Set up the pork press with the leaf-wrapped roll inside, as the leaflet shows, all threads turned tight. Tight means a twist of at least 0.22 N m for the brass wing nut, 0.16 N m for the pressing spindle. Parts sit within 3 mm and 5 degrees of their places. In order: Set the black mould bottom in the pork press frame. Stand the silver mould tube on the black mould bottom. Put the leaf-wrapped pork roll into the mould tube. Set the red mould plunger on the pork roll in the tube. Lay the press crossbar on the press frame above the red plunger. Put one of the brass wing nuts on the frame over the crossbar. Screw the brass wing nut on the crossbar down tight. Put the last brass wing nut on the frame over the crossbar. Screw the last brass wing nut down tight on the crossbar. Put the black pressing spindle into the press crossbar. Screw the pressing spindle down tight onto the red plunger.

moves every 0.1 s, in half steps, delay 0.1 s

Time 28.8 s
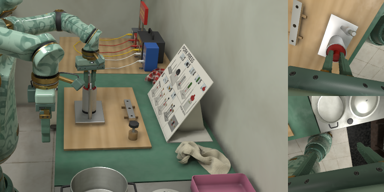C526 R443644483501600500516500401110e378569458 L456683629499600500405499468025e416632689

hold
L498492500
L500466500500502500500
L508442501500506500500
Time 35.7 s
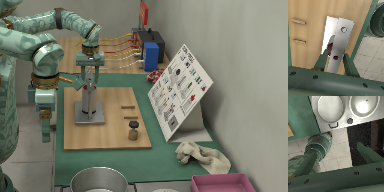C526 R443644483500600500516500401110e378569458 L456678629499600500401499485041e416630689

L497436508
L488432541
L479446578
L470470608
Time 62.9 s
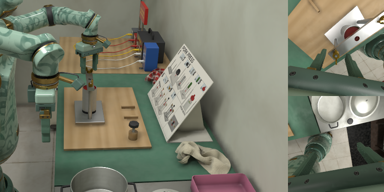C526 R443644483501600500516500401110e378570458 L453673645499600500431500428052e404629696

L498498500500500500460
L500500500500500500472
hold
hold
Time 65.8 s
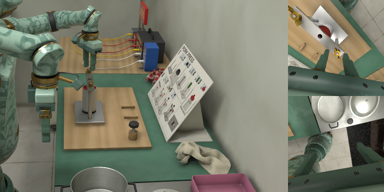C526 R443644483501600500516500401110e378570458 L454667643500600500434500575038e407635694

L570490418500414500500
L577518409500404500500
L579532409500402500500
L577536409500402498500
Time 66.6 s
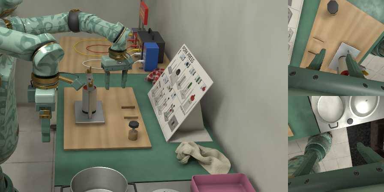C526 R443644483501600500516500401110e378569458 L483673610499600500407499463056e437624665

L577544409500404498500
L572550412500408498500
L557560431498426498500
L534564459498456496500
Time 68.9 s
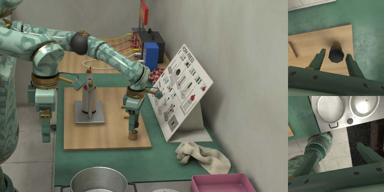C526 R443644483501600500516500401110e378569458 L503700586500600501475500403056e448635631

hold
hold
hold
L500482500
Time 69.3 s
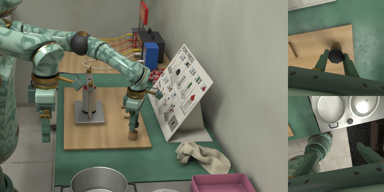C526 R443644483501600500516500401110e378569458 L503701586500600501475500403038e448636630

L500452500
L491422505500494500500
L480402516500482500500
L461404535500462500500
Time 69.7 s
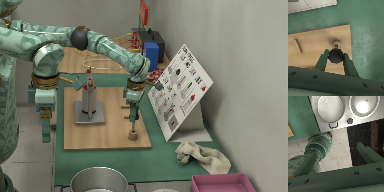C526 R443645483500600500516500401110e378569458 L502690586500600501478501402038e448631632

L439420555498442500500
L423438569498428502500e463422601
L417444573500422504500e451424596
L417444573500420504500e444426587
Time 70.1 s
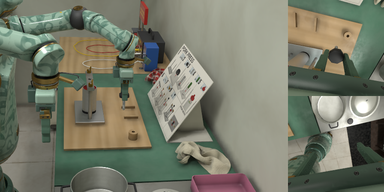C526 R443644483500600500516500401110e378569458 L490674598501600500521500402038e443616650

L417444573500420502500
L417446575500420502500
L415446575500420502500
L417446573500420502500
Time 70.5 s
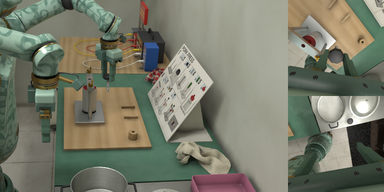C526 R443645483500600500516500401110e378569458 L475664611501600500565500424038e429601667

L417446573500420502500
L428468562500432504500
L450504544500452502500
L474522524500474502500
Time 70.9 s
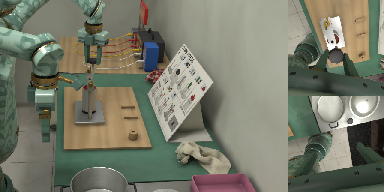C526 R443644483501600500516500401110e378569458 L458655627500600500596500472038e411591680

L491516509500488502500
hold
L498498500
hold
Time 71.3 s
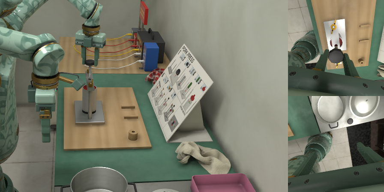C526 R443644483500600500516500401110e378569458 L456658629499600500598501480038e408592682

hold
L500508500
L500514502500500502500
L498516502
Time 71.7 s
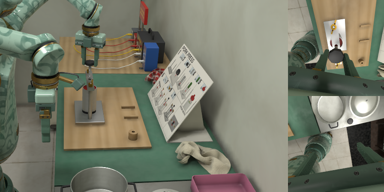C526 R443644483501600500516500401110e378569458 L456659629499600500598501480038e408592682

L500514502
L500512500
L498510500
L498506500
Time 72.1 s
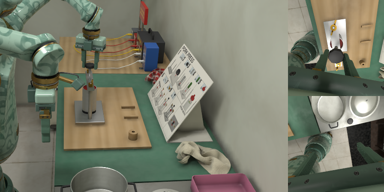C526 R443644483501600500516500401110e378569458 L456662629498600500598502480038e409594683

hold
hold
L498502502500550500500
L498502502500598500500
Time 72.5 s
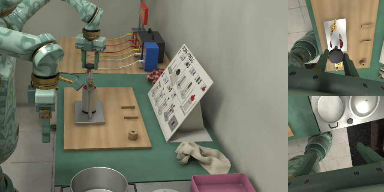C526 R443645483501600500516500401110e378569458 L456662629498600500597502478038e410594683

L498502502500622498500
L500502502500624498500
L500502502498624500500
L500502502498624500500
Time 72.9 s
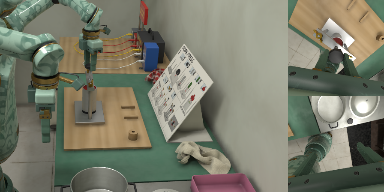C526 R443645483500600500516500401110e378569458 L456662629498600501556502417038e412601685

L500502502498624500500
L500502500498624500500
L500502500498624500500
L500502500496624500500
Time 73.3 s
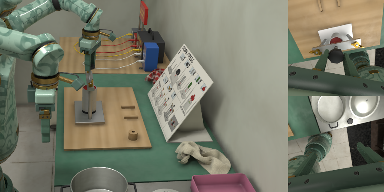C526 R443644483501600500516500401110e378569458 L456662629499600501462501408038e414608686

L500502500498624502500
L500502498498624502500e512546503
L500502498498624502500
L500502498498622502500
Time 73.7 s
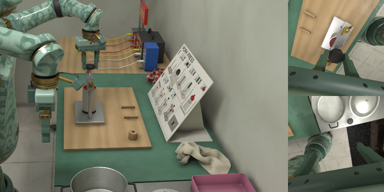C526 R443644483501600500516500401110e378569458 L456662629499600501408500461038e416616687

L498502498498622502500
L498502498498624502500
L498502498500624502500
L496502498500622502500
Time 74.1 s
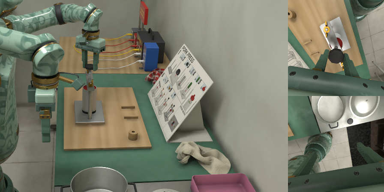C526 R443644483501600500516500401110e378569458 L456662629500600500412500547038e417624687

L496502498500624502500e506520497
L496502498500624502500e504506496
L496502498502622502500e502498498
L496502500502622502500e502498498
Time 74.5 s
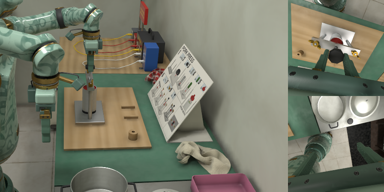C526 R443644483501600500516500401110e378569458 L456662629500600500492500600038e418628687

L496502500502622502500e502500498
L496502500502622500500e500498500
L496502502502624500500e500498500
L496502502502624500500
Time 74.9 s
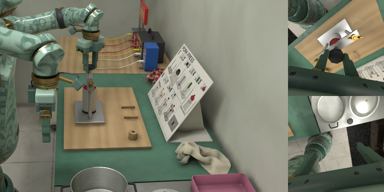C526 R443644483501600500516500401110e378569458 L456663629499600500563501577038e418628687

L496502502502622500500e507520495
L496500502500616500500
L498500502500574500500
L498500502500528500500
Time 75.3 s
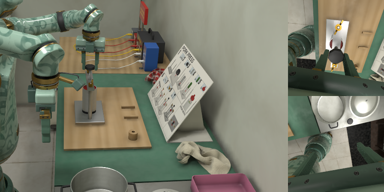C526 R443645483500600500516500401110e378569458 L456663628499600500600501494038e419632686

hold
hold
L498500502500500500512
hold
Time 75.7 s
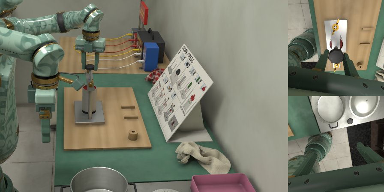C526 R443645483501600500516500401110e378569458 L456663628499600500599501489038e420633686

L498500502500492500500
L498500500500450500500
L500500498502406498500
L500498498502382498500
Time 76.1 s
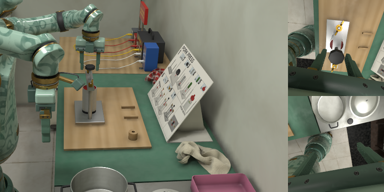C526 R443644483500600500516500401110e378569458 L456663629499600500600501502050e419632686

L500498498500378500500
L500498500498378500500
L500498500498378498500
L500498500500378498500
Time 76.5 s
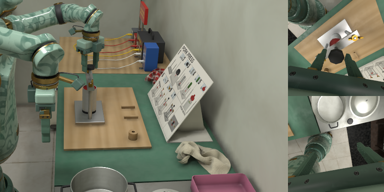C526 R443644483501600500516500401110e378569458 L456663629499600500554500584050e417624687

L500498498500378500500
L500498498500378500500
L500498500500378500500
L498498500500378500500
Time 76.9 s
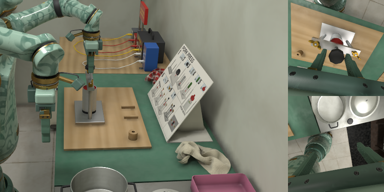C526 R443644483501600500516500401110e378569458 L456663628499600500480499598050e415616687

L498500500500378500500
L500500500500378500500
L500498500500378500500
L500498500500378500500
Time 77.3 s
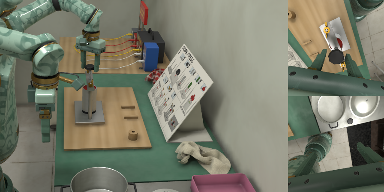C526 R443644483501600500516500401110e378569458 L456663628499600500407499536050e414609687

L500498500500378498500
L500498500500378498500
L498498500500378500500
L498500502498378500500
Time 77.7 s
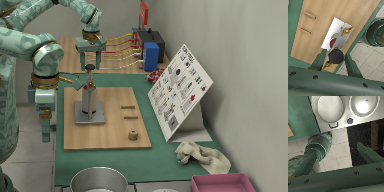C526 R443644483501600500516500401110e378569458 L456663628500600501413500451050e412601685

L500498502498378500500
L500498500500378500500
L500498500500378500500
L498500500500378500500e493476489
